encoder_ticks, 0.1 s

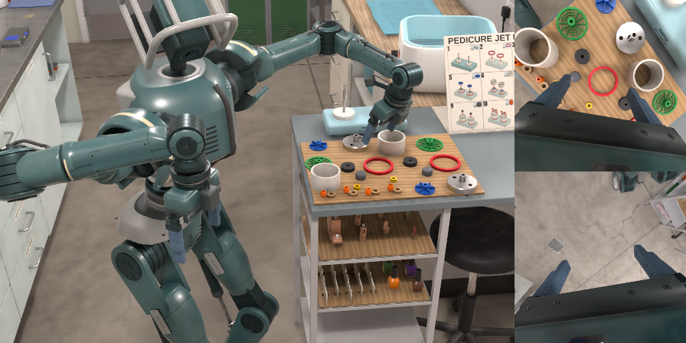R joints 14 111 10 120 -59 99 -148, 299 -376 291, 0 0 -100, 0 100 0, 110. L joints 99 67 -102 97 96 -108 8, 384 407 129, -35 13 -93, 37 93 -1, 96. Torso joints 428. Base. Camera 873 -1181 1040, -41 74 -53, 89 46 -4
2210,3316,2157,3416,1373,3179,362,110,3178,2815,888,3153,3146,820,2138,96,428,0,0,2048

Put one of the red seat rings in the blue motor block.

2210,3317,2158,3415,1374,3179,362,110,3113,2806,863,3124,3097,873,2091,96,427,0,0,2048
